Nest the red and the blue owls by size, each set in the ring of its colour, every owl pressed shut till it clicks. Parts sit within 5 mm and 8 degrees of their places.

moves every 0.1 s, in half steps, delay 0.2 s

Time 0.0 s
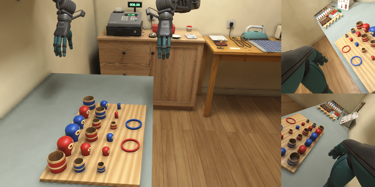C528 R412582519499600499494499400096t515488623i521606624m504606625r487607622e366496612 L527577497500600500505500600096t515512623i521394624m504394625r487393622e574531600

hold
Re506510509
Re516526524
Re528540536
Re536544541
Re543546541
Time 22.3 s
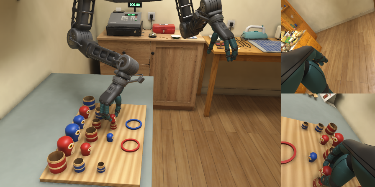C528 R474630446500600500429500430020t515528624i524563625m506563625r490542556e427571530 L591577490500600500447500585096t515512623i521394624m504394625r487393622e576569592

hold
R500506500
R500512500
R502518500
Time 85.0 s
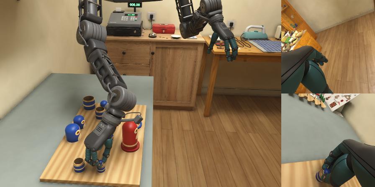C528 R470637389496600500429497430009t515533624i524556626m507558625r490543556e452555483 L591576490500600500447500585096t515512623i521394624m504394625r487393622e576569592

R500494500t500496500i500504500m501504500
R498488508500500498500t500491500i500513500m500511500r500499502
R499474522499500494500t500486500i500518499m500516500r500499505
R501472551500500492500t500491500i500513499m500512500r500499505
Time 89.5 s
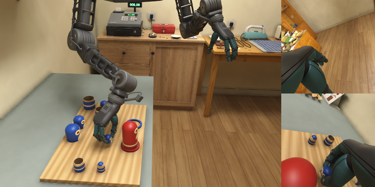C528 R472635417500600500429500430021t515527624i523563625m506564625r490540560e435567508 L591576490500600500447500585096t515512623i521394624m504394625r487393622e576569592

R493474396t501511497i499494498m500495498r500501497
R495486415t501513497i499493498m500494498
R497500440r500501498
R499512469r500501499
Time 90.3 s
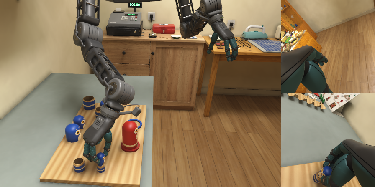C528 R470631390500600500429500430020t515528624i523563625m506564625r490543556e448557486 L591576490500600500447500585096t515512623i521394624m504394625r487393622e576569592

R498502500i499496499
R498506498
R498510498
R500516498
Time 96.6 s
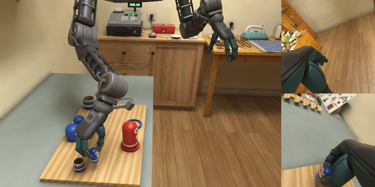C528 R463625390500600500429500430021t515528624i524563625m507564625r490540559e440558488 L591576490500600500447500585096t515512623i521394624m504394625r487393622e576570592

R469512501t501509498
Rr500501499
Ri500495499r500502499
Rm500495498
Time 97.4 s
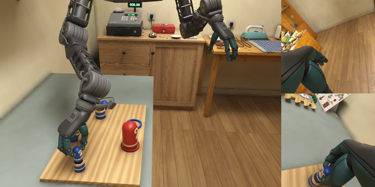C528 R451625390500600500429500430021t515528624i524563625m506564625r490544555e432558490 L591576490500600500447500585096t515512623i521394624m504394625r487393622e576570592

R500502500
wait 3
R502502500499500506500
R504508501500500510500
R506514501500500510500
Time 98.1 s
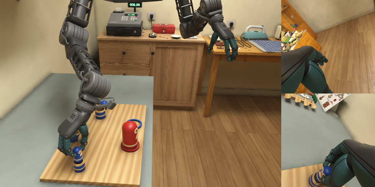C528 R451626390500600500429500430020t515528624i524563625m506564625r490544555e432558490 L591576490500600500447500585096t515512623i521394624m504394625r487393622e576570592

R504520501499500504500
R500526500
R498532502
R500530500
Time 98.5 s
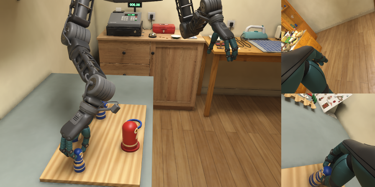C528 R452628391494600499429495430020t515528624i524563625m506564625r490544555e435558489 L591576490500600500447500585096t515512623i521394624m504394625r487393622e576570592

R500524500
R500514500
hold
R500500500
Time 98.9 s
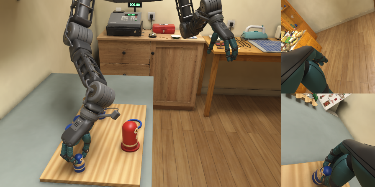C528 R452634391494600499429496430020t515528624i524563625m506564625r490544555e437558489 L591576490500600500447500585096t515512623i521394624m504394625r487393622e576570592

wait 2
Rt500505499i499498499m500498499
R500498500t500501500i500499500m500499500
R500496500t500498500i500502500m500502500
R500490502t500496500i500504500m500504500
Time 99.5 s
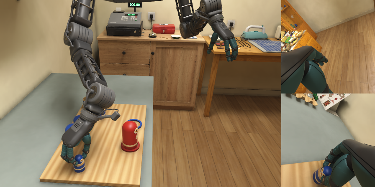C528 R452634391494600499429495430021t515528624i524563625m506564625r490544555e437558489 L591576490500600500447500585096t515512623i521394624m504394625r487393622e576570592

R499472512501500494500t500490500i500512500m500511500r500499502
R500454527501500488500t500488500i500515500m500514500r500497506
R501454560i500511500r500497506
R502466591501500496500r500498506
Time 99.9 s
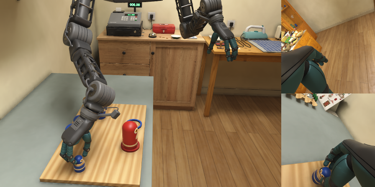C528 R452632391496600499429497430032t515522625i524569625m506570625r490543556e435559490 L591576490500600500447500585096t515512623i521394624m504394625r487393622e576570592

R507486614t500499500r500500505
R508498619e446516582
R508506619r500500502e451510579
R508506619
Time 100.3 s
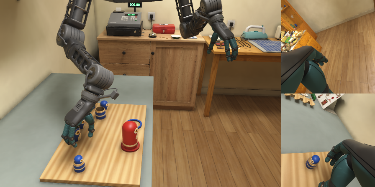C528 R453625407500600499429500430051t515514625i524580625m506580625r490540564e423563503 L591576490500600500447500585096t515512623i521394624m504394625r487393622e576570592

R508508619
R508508619
R506508618
R506508618e469492573
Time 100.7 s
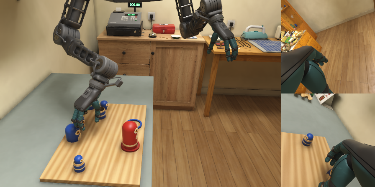C528 R455626431500600499429500430051t515514625i524580625m506580625r490540566e414565520 L591576490500600500447500585096t515512623i521394624m504394625r487393622e576569592

R508508619e469488571
R508508617e474484570
R508506617e478482571
R508508617e480478569
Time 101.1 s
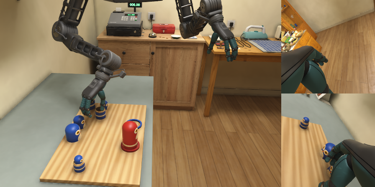C528 R456627455500600499429500430051t515514625i524580625m506580625r490540566e408563535 L591577490500600500447500585096t515512623i521394624m504394625r487393622e576570592

R507508614e483478566
R506508608e487476558
R506514581e493484541
R504520552e499492524
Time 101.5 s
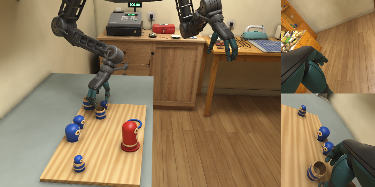C528 R458629478500600500429500430051t515514625i524580625m506580625r490540566e404559549 L591576490500600500447500585096t515512623i521394624m504394625r487393622e576569592

R503516521e504498509
hold
hold
hold
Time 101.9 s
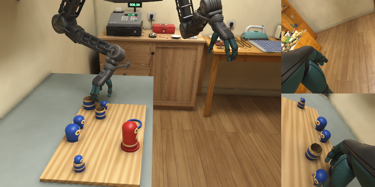C528 R459632490500600500429500430051t515514625i524580625m506580625r490540566e402557556 L591577490500600500447500585096t515512623i521394624m504394625r487393622e576570592

hold
hold
hold
R498500500
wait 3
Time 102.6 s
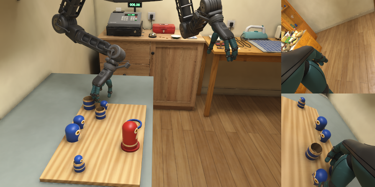C528 R458632490500600500429500430051t515514625i524580625m506580625r490540566e402557556 L591576490500600500447500585096t515512623i521394624m504394625r487393622e576569592

R502520500
R502540502
R502548502
R502538500
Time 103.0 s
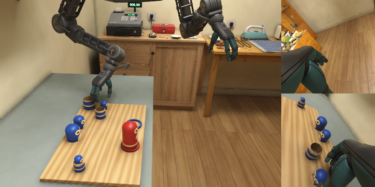C528 R458633490500600500429500430051t515514625i524580625m506580625r490540566e403557556 L591576490500600500447500585096t515512623i521394624m504394625r487393622e576569592

R500520500
hold
R500502502
hold
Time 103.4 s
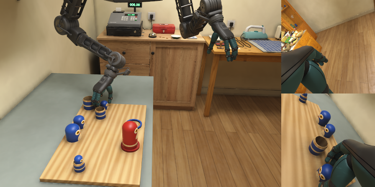C528 R459641490500600500429500430051t515514625i524580625m506580625r490540566e405559555 L591576490500600500447500585096t515512623i521394624m504394625r487393622e576569592

hold
hold
Rt500505500i500495500m500495500
hold
Rt500505500i500495500m500495500
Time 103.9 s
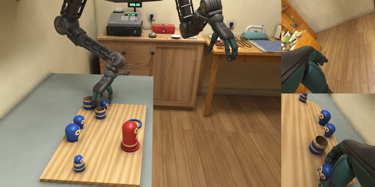C528 R459641491500600500429500430051t515514625i524580625m506580625r490540566e405559555 L591576490500600500447500585096t515512623i521394624m504394625r487393622e576569592

Rt500504500i500495500m500495500
Rt500504500i500495500m500495500
Rt500504500i500495500m501495500
Rt500505500i500495500m501495500
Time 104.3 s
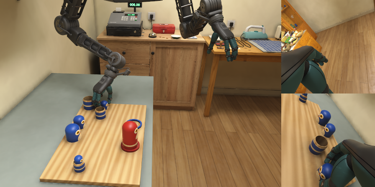C528 R459641491501600500429500430040t515519625i524574625m506575625r490540566e405558555 L591576490500600500447500585096t515512623i521394624m504394625r487393622e576569592

Rt500500499i500495500m500499500
Rt500505499i499499499m500499499
Rt501511498i499497499m500496499r500500498
Rt501515497i499496499m500495498r500500497
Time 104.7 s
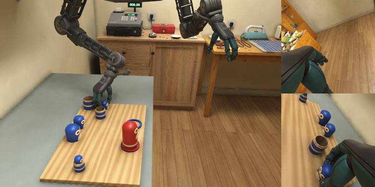C528 R459641491501600500429500430033t515521625i524568626m507570626r490540566e405558555 L591576490500600500447500585096t515512623i521394624m504394625r487393622e576569592

Rt501510498r500500497
R500494500t501510498i499494499r500500497
R500472498m500494498r500500497
R499446494t501511498r500500497e484492496
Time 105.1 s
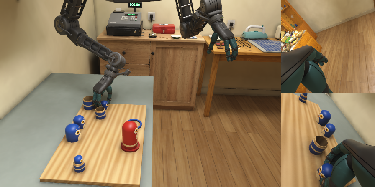C528 R459641491500600500429500430031t515524624i524569625m507570625r490540564e405558555 L591576490500600500447500585096t515512623i521394624m504394625r487393622e576569592

R498430471r500501497e485494486
R494430445500500502500r500501497e490502473
R495444417t501512497i499494498e502512457
R494464400m499494498r500501498e511520445
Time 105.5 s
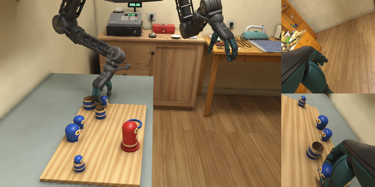C528 R458632489500600500429500430031t515523624i524569625m507570625r490541559e403557555 L591577490500600500447500585096t515512623i521394624m504394625r487393622e576570592

R493482390t501513497e519522437
R493492388m500493498r500501499e522522433
R493498386i499493499r500501499e524520430
R493500386t501513497e525516428
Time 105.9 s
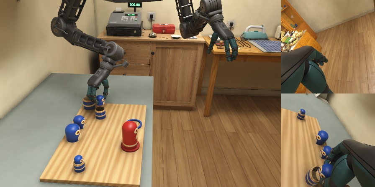C528 R457624470500600500429500430031t515524624i524569625m506570625r490542557e404560545 L591576490500600500447500585096t515512623i521394624m504394625r487393622e576569592

R491500385t501514497e527512428
R493500388e529510427
R493500388e529506427
R493500388
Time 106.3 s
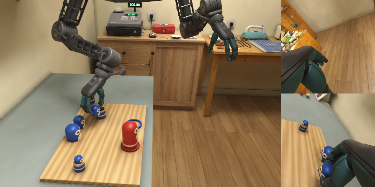C528 R456623448499600500429500430031t515524624i524569625m506570625r490543556e410564530 L591576490500600500447500585096t515512623i521394624m504394625r487393622e576569592

R493498388
R493500388500500498500
R493500388
R493500388
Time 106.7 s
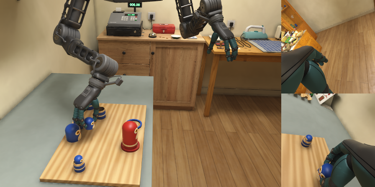C528 R454623425499600500429500430031t515524624i524569625m506570625r490543556e417565515 L591576490500600500447500585096t515512623i521394624m504394625r487393622e576569592

R494500392
R494502400
R495506425
R497510450
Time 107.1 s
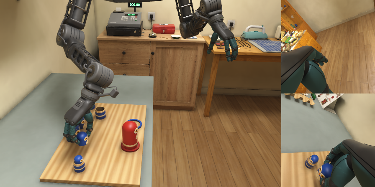C528 R452623402500600501429501430031t515524624i524569625m506570625r490543556e426562499 L591576490500600500447500585096t515512623i521394624m504394625r487393622e576569592

R499512479
hold
hold
R500500500
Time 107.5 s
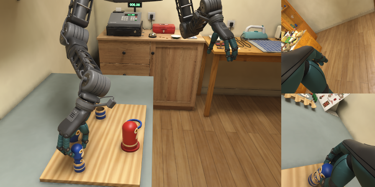C528 R452625391500600501429501430031t515524624i524569625m506570625r490543556e432559490 L591576490500600500447500585096t515512623i521394624m504394625r487393622e576569592

hold
hold
R498504502496500499500
R498512502494500499500
